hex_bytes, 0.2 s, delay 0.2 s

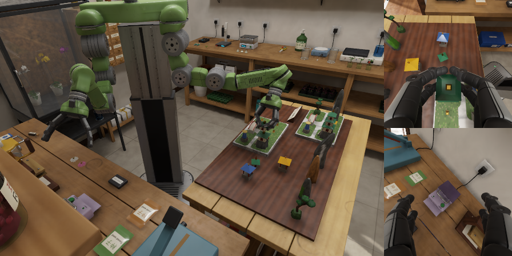R -473 493 701, -15 71 -69, -92 -36 -16, 126, tips 18 -74 147, 18 74 147, -18 74 147, -18 -74 147. L 303 626 945, -36 80 -49, -80 1 60, 2, tips 18 10 144, 18 -8 143, -18 -20 147, -18 22 147. Base. Camera 793, -3 55 84, 100 5 0

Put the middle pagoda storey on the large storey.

8008008008008008000008008008008008008008008008008008008007F8804803800800800FD9800800800800800800800800800800800800800800800
